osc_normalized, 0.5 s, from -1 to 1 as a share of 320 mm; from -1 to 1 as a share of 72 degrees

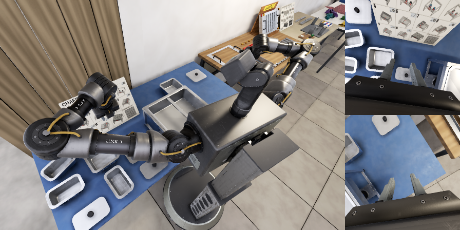R 436 -439 303, 31 -6 -95, -17 -98 0, 42. L 435 441 304, 30 6 -95, 17 -99 -1, 40. Base. Camera -156 434 987, 52 -35 -78, -48 -88 7

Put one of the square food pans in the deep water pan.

[0.000, 0.000, 0.000, 0.000, 0.000, 0.000, 0.24, 0.000, 0.000, 0.000, 0.000, 0.000, 0.000, 0.27, 0.267, 0.025, 0.155]
